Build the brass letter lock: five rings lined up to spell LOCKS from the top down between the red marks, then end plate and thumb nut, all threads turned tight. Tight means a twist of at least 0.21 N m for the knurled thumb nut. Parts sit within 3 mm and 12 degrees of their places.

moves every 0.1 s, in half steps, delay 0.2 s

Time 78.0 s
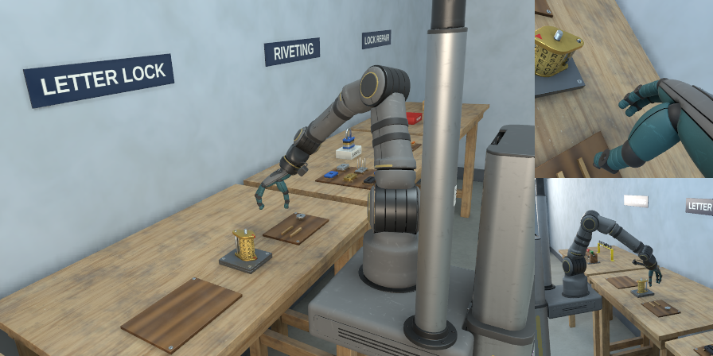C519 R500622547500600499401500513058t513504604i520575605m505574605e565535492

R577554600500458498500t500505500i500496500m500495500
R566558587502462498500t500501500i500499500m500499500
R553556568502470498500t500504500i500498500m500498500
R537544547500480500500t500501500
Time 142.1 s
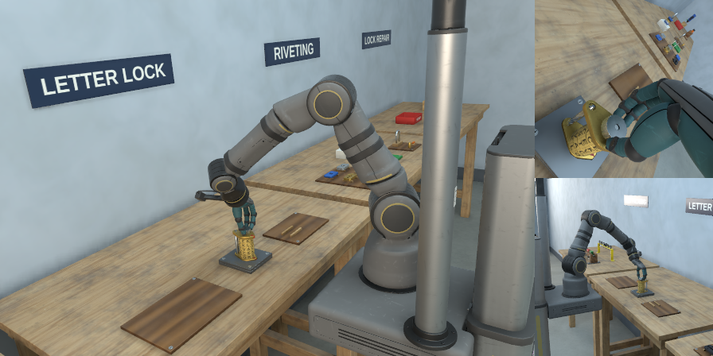C519 R479624515500600501542499591021t510522604i520556605m505555604e532535466

R500500504498524502500
R498500504500524500500t515527489
hold
hold
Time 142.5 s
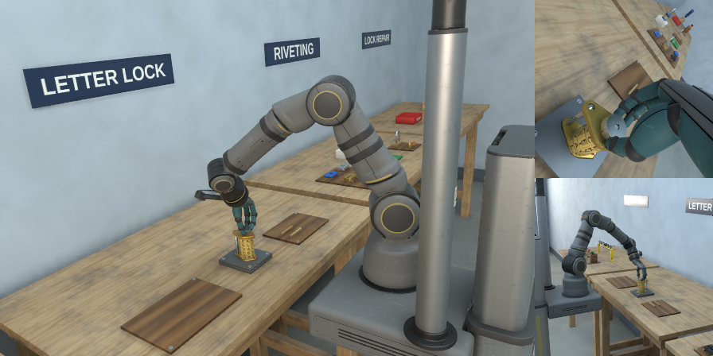C519 R479624514500600500546500589020t510523604i520557605m505555604e532535467

hold
hold
Rt509514496i499493498m500495498
Rt499500500i500499500m500499500
Rt500499500i500501500m500501500
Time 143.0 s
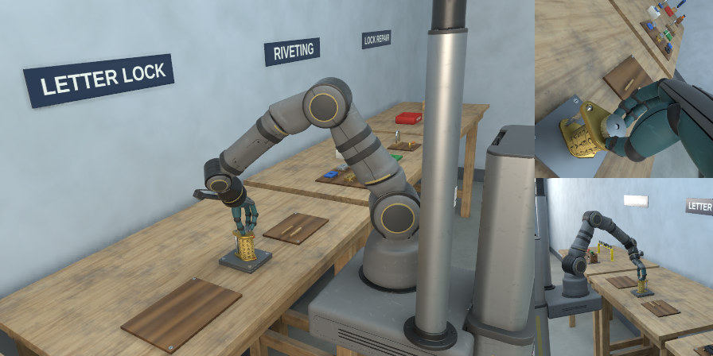C519 R479624514500600500551499586021t510522604i520557605m505555604e530536467

Rt501499500i500502500m500502500
Rt502499500i500503500m500503500
Rt502498500i500503500m500503500
Rt504494500i500505500m500507501
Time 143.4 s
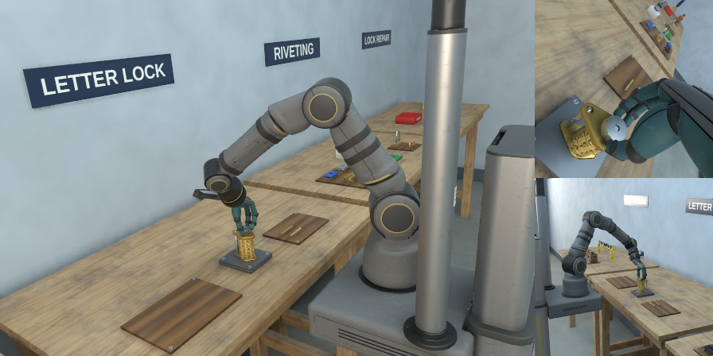C519 R479624515500600501552499585025t508519604i520558605m505556604e530536467

Rt505494500
Rt504496500
Rt501499501
Rt500501500
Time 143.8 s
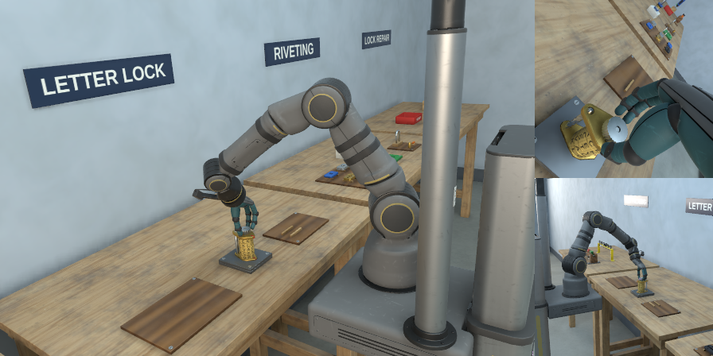C519 R479624515500600501552499585036t512514604i520563605m505563605e530536467

hold
Rt500501500
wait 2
R502480502t500494500i500507500m500507500
R502460502500498502500t500497500i500504500m500504500
R506438498503496508500t500492500i500508500m500508500
R512426495507490515500t500498500i500502500m500502500
R519424489510486523500t500493500i500506500m500506500
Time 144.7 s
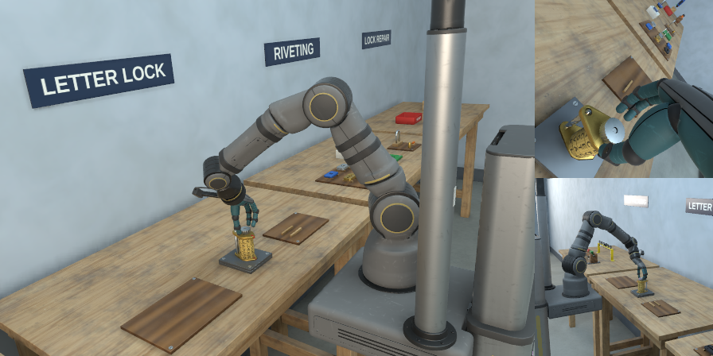C519 R479622515500600501552500585044t513511604i520568605m505568605e531536467

R523430488514482529500t500498500i500501500m500501500
R525440486516482531500t500493500i500506500m500507500
R525450486514482529500t500498500i500502500m500502500
R521458487512484525500t500493500i500507500m500507500
